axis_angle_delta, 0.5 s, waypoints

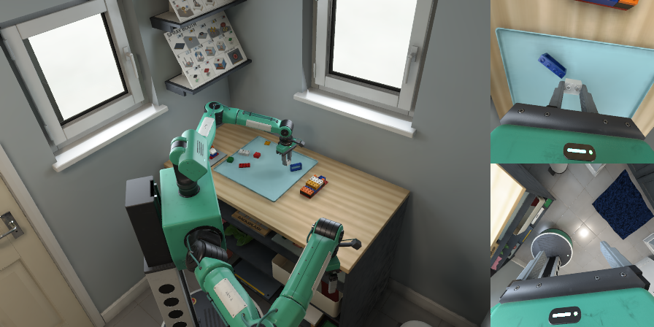R 447 -366 271, 0 0 -100, 0 -100 0, 110. L 561 480 83, 0 0 -100, -83 -55 0, 30. Base. Camera 123 -1094 1374, 11 78 -62, 98 -20 -8

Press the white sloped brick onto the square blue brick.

right position: 0.0 0.0 0.0; rotation: 0.99 0.11 0.02 0.1
left position: 7.2 -5.7 0.1; rotation: 0.00 0.00 -1.00 35.1; gripper: 1.7
base: 0.0 0.0 0.0
